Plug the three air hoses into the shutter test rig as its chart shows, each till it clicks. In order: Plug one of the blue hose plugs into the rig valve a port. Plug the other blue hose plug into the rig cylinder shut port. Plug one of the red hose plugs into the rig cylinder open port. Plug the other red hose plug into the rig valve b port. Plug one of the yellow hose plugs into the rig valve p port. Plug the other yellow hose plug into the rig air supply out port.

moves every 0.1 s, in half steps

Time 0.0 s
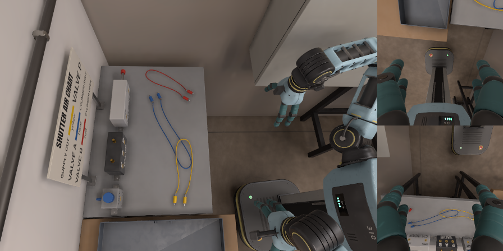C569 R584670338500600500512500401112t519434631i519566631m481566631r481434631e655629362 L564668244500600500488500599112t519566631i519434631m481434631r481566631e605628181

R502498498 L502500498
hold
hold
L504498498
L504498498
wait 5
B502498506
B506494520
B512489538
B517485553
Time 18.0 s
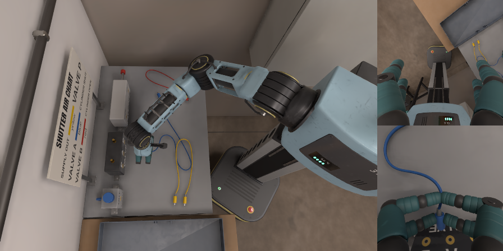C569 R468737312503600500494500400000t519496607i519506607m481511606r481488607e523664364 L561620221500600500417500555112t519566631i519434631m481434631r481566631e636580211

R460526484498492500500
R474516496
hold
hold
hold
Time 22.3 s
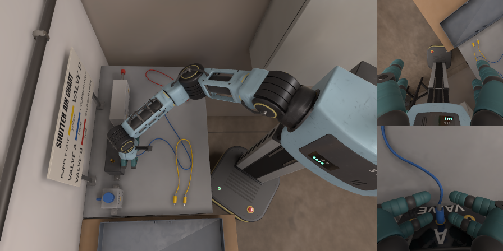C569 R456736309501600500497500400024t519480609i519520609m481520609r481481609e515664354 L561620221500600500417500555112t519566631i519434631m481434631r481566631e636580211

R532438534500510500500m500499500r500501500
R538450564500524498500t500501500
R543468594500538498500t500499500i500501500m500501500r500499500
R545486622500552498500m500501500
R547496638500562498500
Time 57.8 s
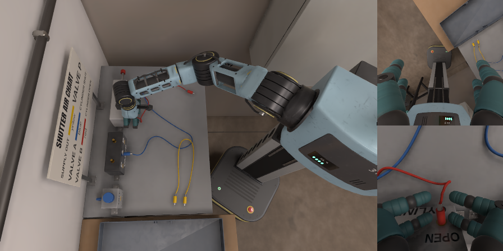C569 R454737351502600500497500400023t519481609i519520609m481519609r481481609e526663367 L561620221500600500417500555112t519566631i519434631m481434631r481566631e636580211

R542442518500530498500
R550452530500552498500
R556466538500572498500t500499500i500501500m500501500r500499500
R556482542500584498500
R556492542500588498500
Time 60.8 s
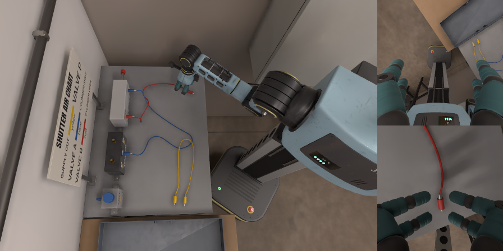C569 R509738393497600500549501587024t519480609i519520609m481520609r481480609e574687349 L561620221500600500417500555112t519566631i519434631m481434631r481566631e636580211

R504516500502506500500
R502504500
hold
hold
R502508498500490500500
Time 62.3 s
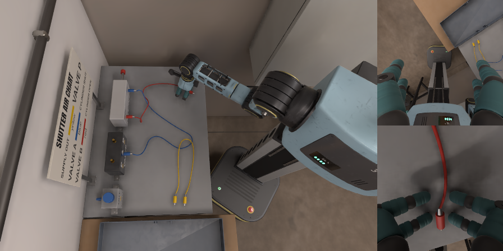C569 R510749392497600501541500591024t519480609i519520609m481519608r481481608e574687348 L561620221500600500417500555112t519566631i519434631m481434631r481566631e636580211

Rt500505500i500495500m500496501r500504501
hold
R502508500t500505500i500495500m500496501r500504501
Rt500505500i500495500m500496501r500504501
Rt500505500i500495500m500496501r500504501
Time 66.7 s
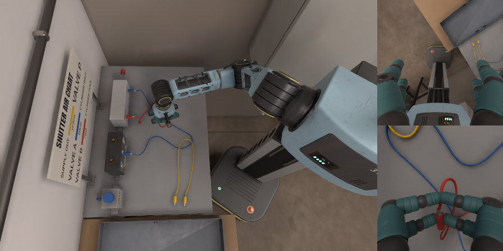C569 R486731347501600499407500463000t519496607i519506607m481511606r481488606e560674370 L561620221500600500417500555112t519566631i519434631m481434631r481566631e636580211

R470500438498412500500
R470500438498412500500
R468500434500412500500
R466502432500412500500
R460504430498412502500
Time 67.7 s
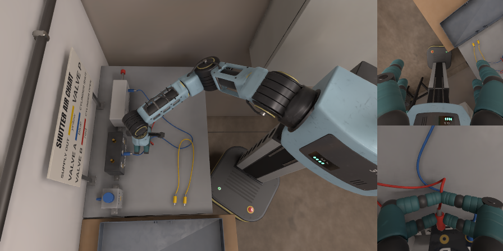C569 R466738323503600500496500400000t519496607i519506607m481511606r481488606e528667365 L561620221500600500417500555112t519566631i519434631m481434631r481566631e636580211

R474516498
hold
hold
hold
R502498500
hold
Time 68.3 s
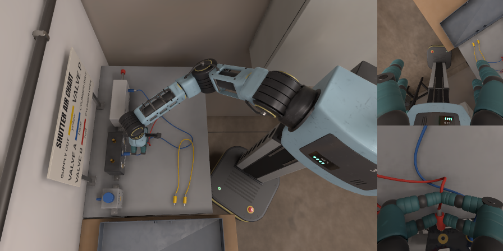C569 R463739322502600500497500400000t519496607i519506607m481511606r481488606e526668362 L561620221500600500417500555112t519566631i519434631m481434631r481566631e636580211

hold
hold
hold
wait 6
R496498500
R488498500
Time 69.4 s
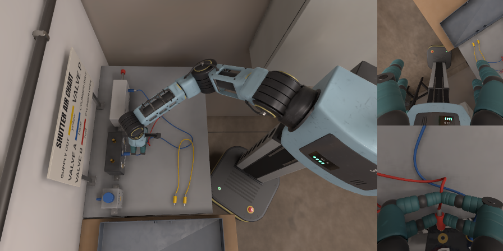C569 R462739322502600500497500400000t519496607i519506607m481511606r481488606e526668362 L561620221500600500417500555112t519566631i519434631m481434631r481566631e636580211

R482498498
R482498498
R486498500
R490496500
R492496500
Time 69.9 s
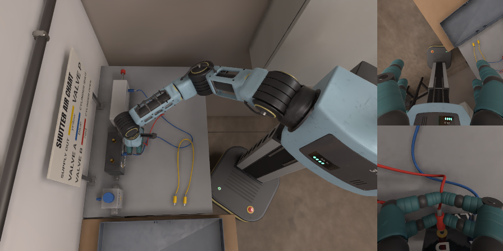C569 R459739322502600500497500400000t519496607i519506607m481511606r481488606e523667360 L561620221500600500417500555112t519566631i519434631m481434631r481566631e636580211

R492496500
R492498500
R492498500
R490498500
R488498500
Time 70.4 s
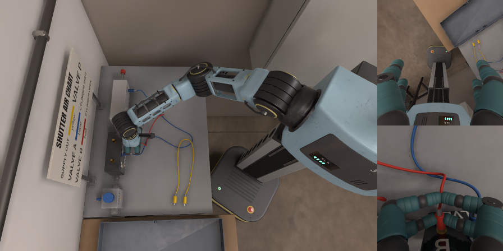C569 R457739322502600500497500400000t519496607i519506607m481511606r481488606e521667359 L562620221500600500417500555112t519566631i519434631m481434631r481566631e636580211

R484498500
R480498498
R480498500
R478498500
hold
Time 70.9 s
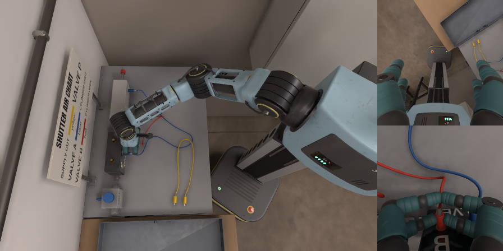C569 R455739322502600500497500400000t519496607i519506607m481511606r481488606e520667357 L562620221500600500417500555112t519566631i519434631m481434631r481566631e636580211

hold
hold
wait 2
R490498500t500511490i500483483m500483485r500518485
R492498502t500501496i500493492m500491493r500509493
R494498502500500498500t500490501i500507500m500503501r500498501
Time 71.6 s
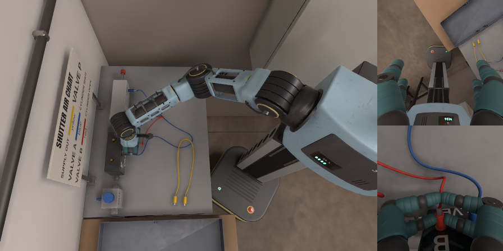C569 R455739322501600500497500400000t519494607i519506607m481511607r481488607e520667357 L562620221500600500417500555112t519566631i519434631m481434631r481566631e636580211

R496498502t500486502i500513502m500508502r500493502
R498498502t500486503i500514503m500508503r500493503
R504496502t500492501i500512502m500507502r500493502
R512480502t500498501i500504501r500497501
R518460498500500500500t500501500r500499500
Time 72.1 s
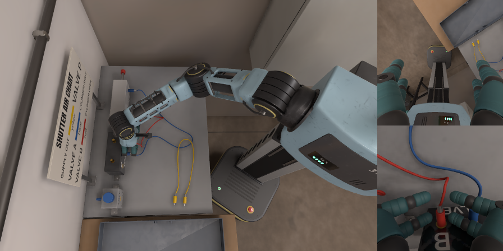C569 R455738322502600500497500400024t519481609i519520609m481520609r481480609e520667358 L561620221500600500417500555112t519566631i519434631m481434631r481566631e636580211

R530442488500492500500i500498500m500500501r500501500
R546438472500482500500m500499500
R566450446500460498500m500498500
R580470424500440498500t500499500i500501500m500500499r500499500
R585488407500424498500
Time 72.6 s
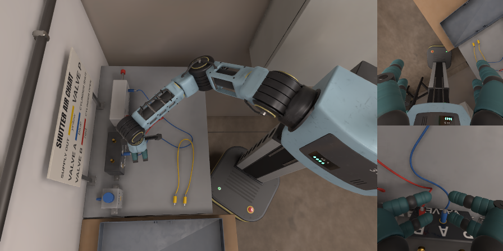C569 R466728312501600501522500402022t519481609i519519609m481519609r481481609e522664363 L561620221500600500417500555112t519566631i519434631m481434631r481566631e636580211

R587500403502414498500
R585502405500410498500t500499500
R583504407500408498500
R581504409498408498500
R581504407500410498500
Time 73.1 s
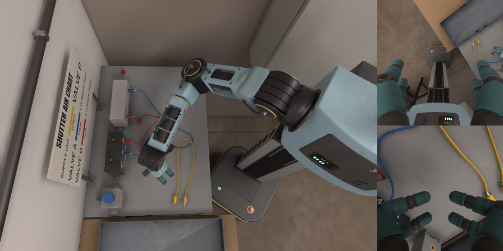C569 R484729291501600503578501437024t519480609i519520609m481520609r481480609e518663359 L561620221500600500417500555112t519566631i519434631m481434631r481566631e636580211

R583506405500412498500
R583510405500414498500
R575526416498424498500
R562540432498438498500
R540550458498460498500
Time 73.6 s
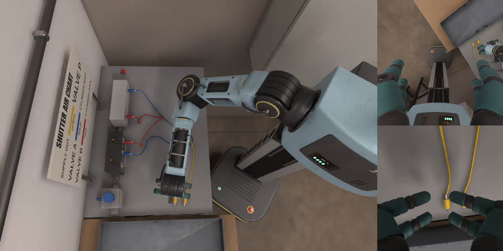C569 R499734273500600504599501489024t519480609i519520609m481520609r481480609e514668347 L561620221500600500417500555112t519566631i519434631m481434631r481566631e636580211

R522550480498476500500
R510536494498490500500
hold
hold
hold
hold
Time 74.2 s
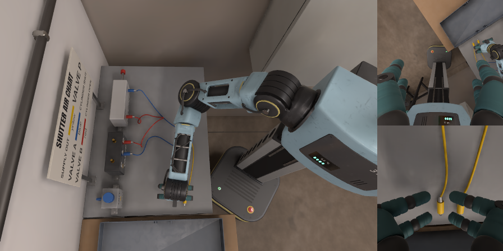C569 R500740272500600503600500496024t519480609i519520609m481520609r481480609e516671344 L561620221500600500417500555112t519566631i519434631m481434631r481566631e636580211

R502508500500504500500
R504518500500506500500
R504526500500506500500
R504528500498506500500
R504526502
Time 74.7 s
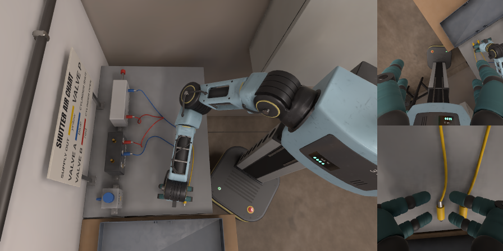C569 R501745272500600503600500492024t519480609i519520609m481520609r481480609e517672343 L561620221500600500417500555112t519566631i519434631m481434631r481566631e636580211

R504524502
R502522502
R502522500
hold
hold
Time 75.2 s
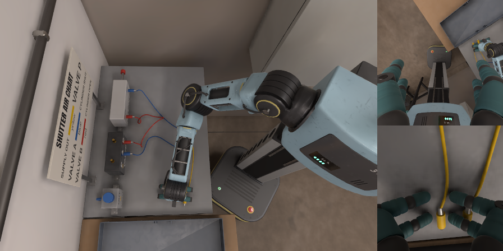C569 R500749272500600502600500491024t519480609i519520609m481519608r481481608e518674342 L561620221500600500417500555112t519566631i519434631m481434631r481566631e636580211

R504506502t500505500i500495500m500496501r500504501
hold
R504508502t500505500i500495500r500504501
Rt500505500i500495500m500496501r500504501
Rt500505500i500495500m500496501r500504501
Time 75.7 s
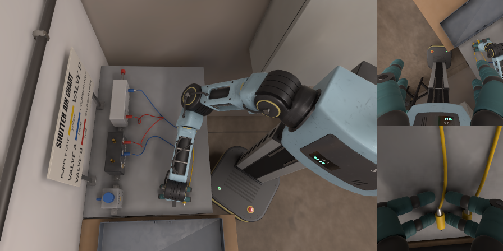C569 R500749271500600502600500491010t519487608i519513608m481514608r481486608e518674342 L561620221500600500417500555112t519566631i519434631m481434631r481566631e636580211

R504506502
Rt500504500i500496500m500502501r500498501
Rt500504500i500496500
Rt500504500i500496500
Rt500504501i500496501
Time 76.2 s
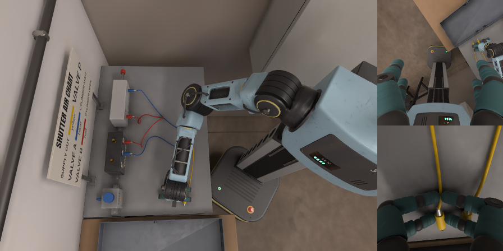C569 R501749271500600502600500491000t519493608i519509608m481514607r481486607e518674342 L561620221500600500417500555112t519566631i519434631m481434631r481566631e636580211

Rt500504501i500496501
Ri500500501
Rt500505496i500491494m500491496r500509496
Rt500510490i500483485m500483487r500517487
Rt500514485i500478477m500478480r500522480
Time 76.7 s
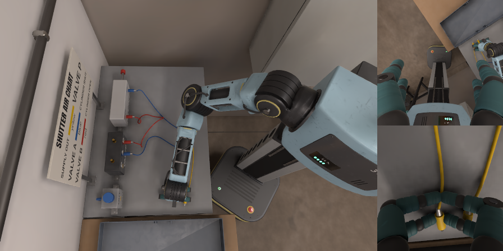C569 R501749271500600502600500491000t519495608i519507608m481511607r481488607e518674342 L561620221500600500417500555112t519566631i519434631m481434631r481566631e636580211

Rt500514487m500480482r500520482
Ri500480480
Rt500513488
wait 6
R502486502e502502500
R502466502502502500500
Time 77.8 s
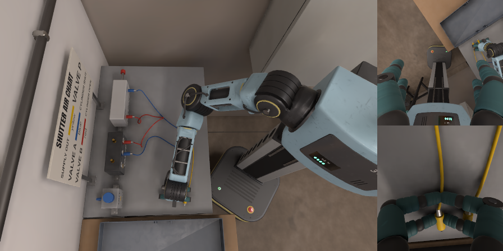C569 R501749272500600502600500491000t519496607i519507607m481511606r481488606e518674342 L561620221500600500417500555112t519566631i519434631m481434631r481566631e636580211

R500438502502512500500
R496422506500526500500
R486418520500548500500i500480480
R470426534500568500500
R456448546500580500500e504486534
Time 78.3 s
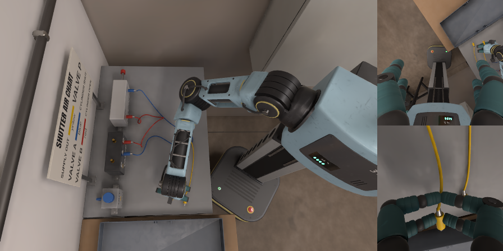C569 R498734274501600502595500467000t519496607i519506607m481511606r481488607e516670347 L561620221500600500417500555112t519566631i519434631m481434631r481566631e636580211

R446472554500584500500
R444490558500586500500
R444498558502586500500
R444502558502586500500
R442506558502586500500
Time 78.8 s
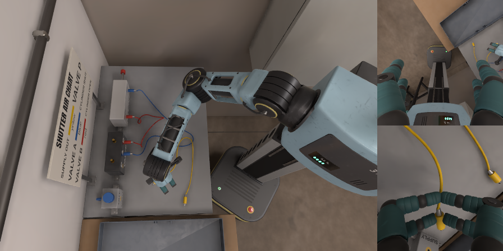C569 R486731286502600501556499417000t519495607i519506608m481511606r481488607e519669354 L561620221500600500417500555112t519566631i519434631m481434631r481566631e636580211

R436512558500586502500
R430516554500582502500
R428524542502568502500
R430530528502550502500
R442530514502530502500
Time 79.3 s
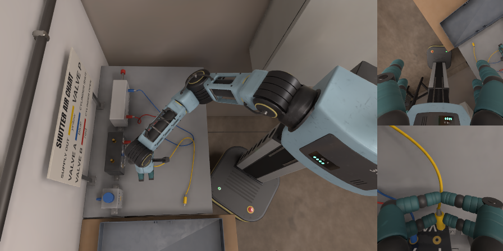C569 R471735297503600500503500400000t519495607i519506608m481511606r481488607e521671353 L561620221500600500417500555112t519566631i519434631m481434631r481566631e636580211

R456526506
R474516500
hold
hold
hold
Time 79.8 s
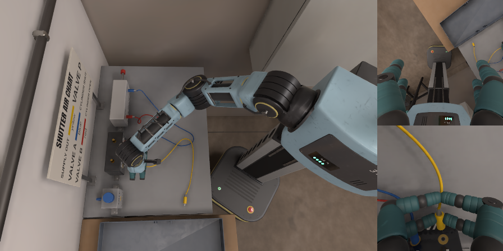C569 R464739297503600500497500400000t519496607i519506608m481511606r481488607e519672349 L561620221500600500417500555112t519566631i519434631m481434631r481566631e636580211

hold
hold
hold
R492498500
R484498498
R480498498
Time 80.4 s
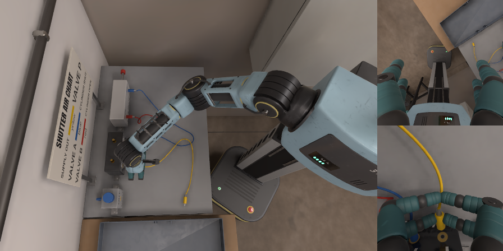C569 R462739297502600500497500400000t519496607i519506608m481511606r481488607e518671348 L561620221500600500417500555112t519566631i519434631m481434631r481566631e636580211

R482498500
R486496500
R490496500
R492498500
R494498500
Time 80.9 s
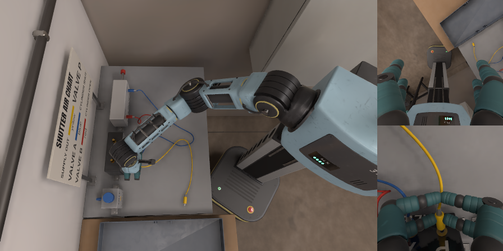C569 R459739297502600500497500400000t519495607i519506608m481511606r481488607e516671345 L561620221500600500417500555112t519566631i519434631m481434631r481566631e636580211

R494498500
R492498500
R490498500
R486498500
R484498500
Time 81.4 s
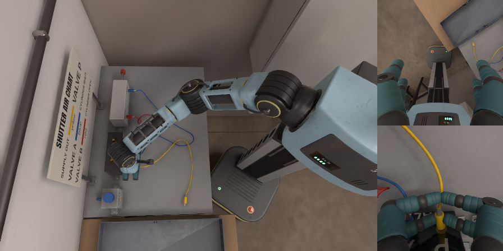C569 R458739297502600500497500400000t519496607i519506608m481511606r481488607e515671344 L562620221500600500417500555112t519566631i519434631m481434631r481566631e636580211

R480498500
R480498500
R478498500
hold
hold
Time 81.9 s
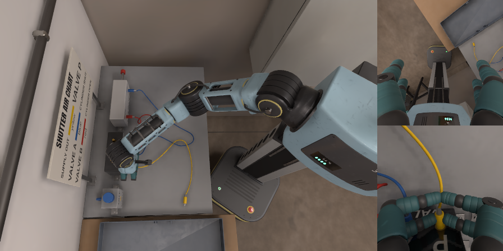C569 R456739297502600500497500400000t519496607i519506608m481510606r481488607e514670342 L562620221500600500417500555112t519566631i519434631m481434631r481566631e636580211

hold
R486498502498500500500
hold
hold
hold
R490498502
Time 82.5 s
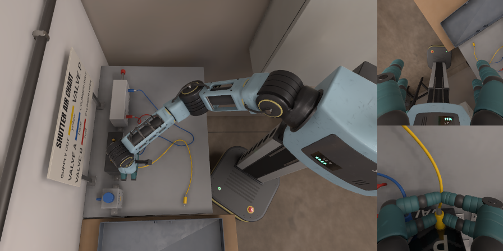C569 R456739297501600500497500400000t519496607i519506608m481510607r481488607e515670342 L562620221500600500417500555112t519566631i519434631m481434631r481566631e636580211

R492498502t500507493i500486487m500487489r500515488
R494498502t500496499i500500497m500498498r500504497
R496498502t500487501i500511501m500507502r500495501
R498498502t500486502i500513501m500508502r500493502
R502496502t500488502i500513502m500508502r500493502
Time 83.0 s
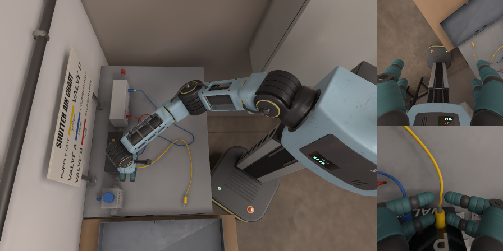C569 R455739297502600499497499400016t519483609i519515608m481516608r481483608e515670343 L561620221500600500417500555112t519566631i519434631m481434631r481566631e636580211

R510480502t500496501i500506501m500505501
R520460502500498500500m500501501r500499501
R534444496500492500500i500499500
R550438488500482500500t500501500m500499500r500501500e510494528
R574450474500460500500
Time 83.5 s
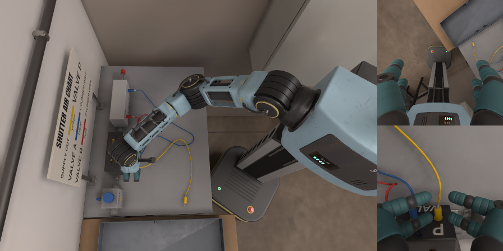C569 R461730296501600499503499400021t519481609i519519609m481519609r481481609e516669348 L561620221500600500417500555112t519566631i519434631m481434631r481566631e636580211

R594468461502440498500t500499500i500501500m500501500r500499500
R606488453502424498500
R606498451502416498500
R602502453500412498500i500501500
R600504453500412498500
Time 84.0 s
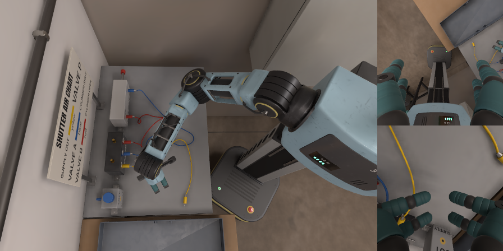C569 R482728286500600502557501418024t519480609i519520609m481520609r481480609e518668352 L561620221500600500417500555112t519566631i519434631m481434631r481566631e636580211

R598506455500412498500
R598506453500412498500
R602508451500412498500
R604512451500414498500
R594526457500424498500
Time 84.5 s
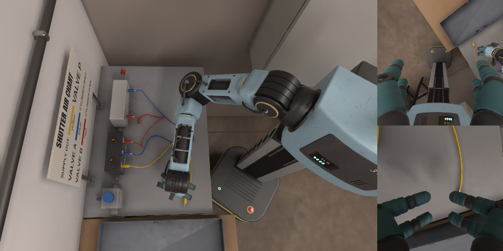C569 R503730275499600503595501470024t519480609i519520609m481520609r481480609e516668350 L561620221500600500417500555112t519566631i519434631m481434631r481566631e636580211

R576540466500438498500e510528470
R548550478500458498500e514528476
R524550488500476498500
R508534498
R504516500498496500500
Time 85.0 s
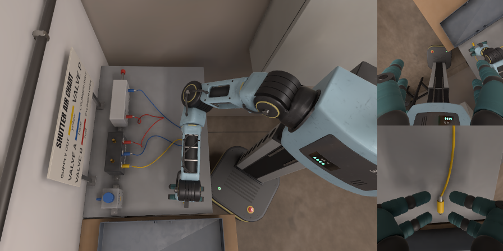C569 R511740271500600503600500495024t519480609i519520609m481520609r481480609e518673345 L561620221500600500417500555112t519566631i519434631m481434631r481566631e636580211

hold
hold
hold
R504508500500510500500
R504518498500516500500
R506528498500518500500
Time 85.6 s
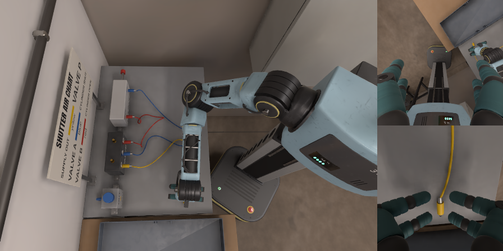C569 R511741271500600503600500491024t519480609i519520609m481520609r481480609e519674345 L561620221500600500417500555112t519566631i519434631m481434631r481566631e636580211

R506530500500514500500
R506526500
R504524500500504500500
R502522500
R502522502
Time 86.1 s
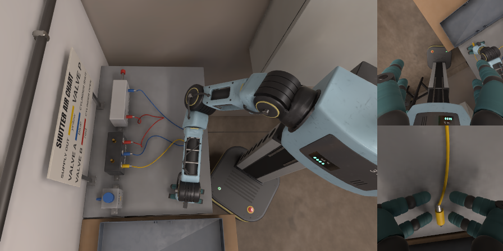C569 R511747271501600503599500484024t519480609i519520609m481520609r481480609e521676343 L561620221500600500417500555112t519566631i519434631m481434631r481566631e636580211

R502514502
hold
R502506502
Rt500505500i500495500m500496501r500504501
R502506502
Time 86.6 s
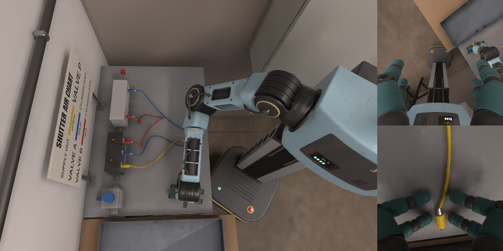C569 R511749271500600502599500484022t519481609i519519609m481519608r481481608e521676343 L561620221500600500417500555112t519566631i519434631m481434631r481566631e636580211

R502508502t500505500i500495500m500496501r500504501
Rt500505500i500495500m500496501r500504501
Rt500505500i500495500m500496501r500504501
Rm500496501
R502506502t500504500i500496500m500502501r500498501
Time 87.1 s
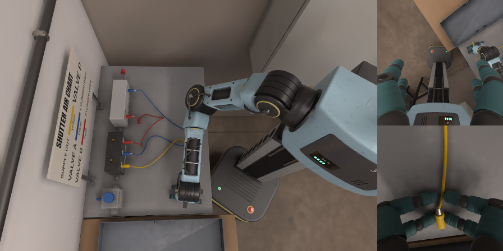C569 R511749271500600502599500484006t519489609i519512609m481513608r481486608e521676343 L561620221500600500417500555112t519566631i519434631m481434631r481566631e636580211

Rt500504500i500496500
Rt500504500i500496500
Rt500504501i500496501
Rt500504501i500496501
Rt500500501i500500501
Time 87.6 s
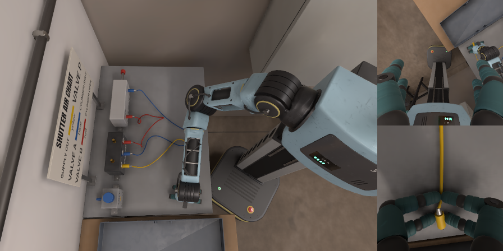C569 R511749271500600502599500484000t519494609i519509609m481514608r481485608e521676343 L561620221500600500417500555112t519566631i519434631m481434631r481566631e636580211

Rt500505495i500491493m500491495r500509495
Rt500511490i500483485m500482487r500518487
Rt500514486i500478478m500479481r500521481
Ri500480480r500520483
Rt500513488m500481483
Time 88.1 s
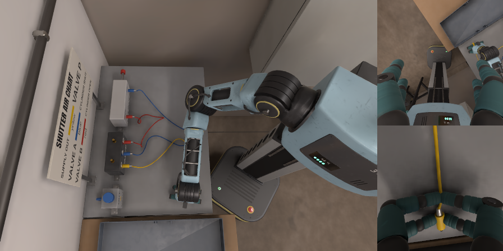C569 R511749271500600502599500484000t519496607i519506607m481511606r481488606e521676343 L561620221500600500417500555112t519566631i519434631m481434631r481566631e636580211

Rt500512489
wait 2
R504486502
R502466502502502500500
R500442502500510500500
R496424500500524500500
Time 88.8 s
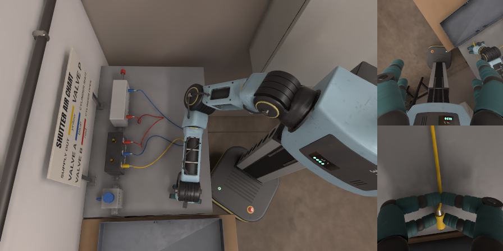C569 R511745271500600503598500483000t519496607i519506607m481511606r481488607e520675344 L561620221500600500417500555112t519566631i519434631m481434631r481566631e636580211

R480420498500544500500r500519482
R458424494500564500500e498500492
R436446490500578500500e502510480
R426468490500582500500e504514472
R420488490502584500500e504516466
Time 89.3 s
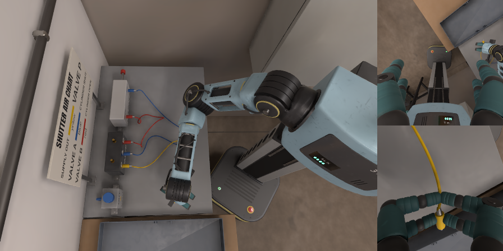C569 R501731270502600502581500441000t519496607i519506607m481511606r481488607e520675343 L561620221500600500417500555112t519566631i519434631m481434631r481566631e636580211

R420498490500584502500
R420504490500584502500
R420506490500584502500
R414510491500582502500
R412516491500578502500
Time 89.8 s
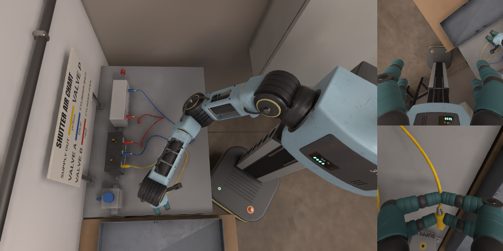C569 R483732268503600501530500405000t519496607i519506607m481511606r481488607e519678334 L561620221500600500417500555112t519566631i519434631m481434631r481566631e636580211

R414524493500564504500
R424528494500548504500
R440528496500528504500
R456524498
R474514500
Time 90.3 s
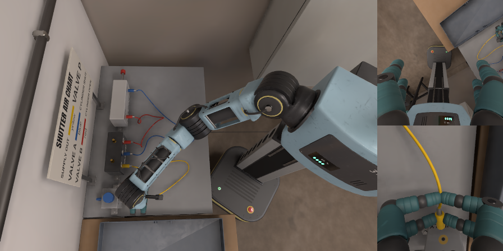C569 R467738266503600500496500400000t519496606i519506607m481511606r481488607e517676323 L561620221500600500417500555112t519566631i519434631m481434631r481566631e636580211

hold
hold
R502498500
hold
R500498500
